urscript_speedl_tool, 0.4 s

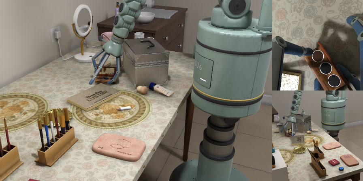R -164 596 1329, -39 92 1, 92 39 -3, 69, tips 0 -26 188, 96 -31 192, 28 38 191, -29 40 191, -116 -38 184. Camera 623, 0 45 89, 100 -1 0

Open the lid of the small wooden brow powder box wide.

speedl(in_tool([-0.022, 0.011, -0.008, 0.01, -0.03, -0.07]), a=5)
rq_move(166)
set_thumb([0.000, -0.039, 0.008])
set_index([0.055, -0.019, -0.029])
set_middle([0.016, 0.022, 0.005])
set_ring([-0.015, 0.018, 0.005])
set_little([-0.022, -0.007, -0.018])
